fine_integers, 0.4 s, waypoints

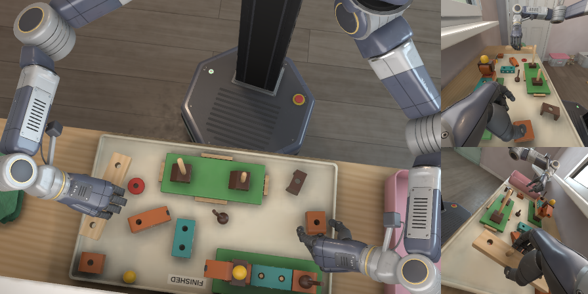R 561 -196 109, -10 -2 -100, -6 100 -1, 38, tips 16 21 124, 20 74 125, 4 74 125, -13 73 122, -28 70 109. L 480 274 120, -48 -30 -82, -52 86 0, 36, tips 15 -11 124, 15 -82 125, 7 -43 74, -10 -40 66, -21 -39 60. Base. Camera 645 103 1053, -27 -9 -96, -33 94 0
56067,-19599,10904,980,-30428,182,3827,1596,2072,12415,2030,7413,12524,358,7385,12504,-1281,7332,12151,-2757,7036,10918,48009,27411,11958,6846,-24592,2178,3643,1508,-1142,12426,1489,-8242,12515,657,-4328,7417,-959,-4021,6589,-2141,-3919,5955,0,0,0

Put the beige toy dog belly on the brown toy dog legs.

53559,-15322,18646,-2892,-30278,-52,2468,1711,4750,11626,2004,5712,12121,399,6548,12298,-1248,6983,12074,-2751,6996,10917,47314,29216,9054,4344,-24955,1313,3653,1503,-1093,12447,1527,-8222,12474,564,-4331,7329,-1011,-4031,6562,-2173,-3921,5964,-31,37,2
